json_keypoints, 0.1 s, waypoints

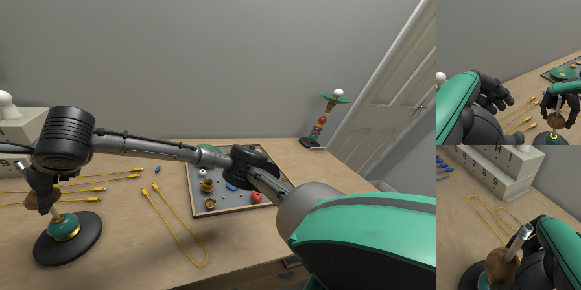R 530 43 163, 1 34 -94, 100 0 1, 31, tips 16 13 125, 16 74 125, 6 45 63, -10 43 56, -22 41 51. L 563 210 326, -22 -57 -79, -73 63 -26, 39, tips 15 -20 124, 21 -74 125, 4 -74 125, -12 -75 122, -28 -77 109. Base. Head -41 24. Camera 172 -60 475, 58 -60 -55, -64 -76 15
{"right": {"points": [529.1, 2.3, 275.5, 504.2, 42.9, 162.4, 555.6, 43.0, 162.8], "thumb": [15.8, 12.7, 124.6], "index": [15.6, 73.7, 125.2], "middle": [6.1, 44.5, 62.8], "ring": [-10.5, 42.6, 55.8], "little": [-22.2, 41.4, 50.5]}, "left": {"points": [589.1, 278.6, 420.8, 541.6, 228.3, 318.4, 584.9, 190.9, 333.8], "thumb": [14.7, -20.0, 124.2], "index": [21.0, -74.0, 125.4], "middle": [4.1, -74.4, 124.9], "ring": [-12.4, -75.0, 121.7], "little": [-27.5, -76.7, 109.3]}, "base": [0.0, 0.0, 0.000], "head": [-0.714, 0.418]}

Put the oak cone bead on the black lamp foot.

{"right": {"points": [530.3, 2.1, 222.4, 513.0, 42.8, 109.4, 549.4, 42.9, 109.7], "thumb": [16.6, 25.3, 123.4], "index": [16.7, 63.3, 123.1], "middle": [6.1, 44.0, 63.5], "ring": [-10.2, 42.4, 56.3], "little": [-21.6, 41.5, 52.1]}, "left": {"points": [588.9, 278.3, 420.6, 541.5, 227.9, 318.2, 584.9, 190.7, 333.5], "thumb": [14.8, -19.6, 124.3], "index": [20.9, -73.2, 125.1], "middle": [4.1, -74.2, 124.7], "ring": [-12.4, -74.6, 121.7], "little": [-27.5, -76.5, 109.3]}, "base": [0.3, -0.4, 0.001], "head": [-0.700, 0.414]}
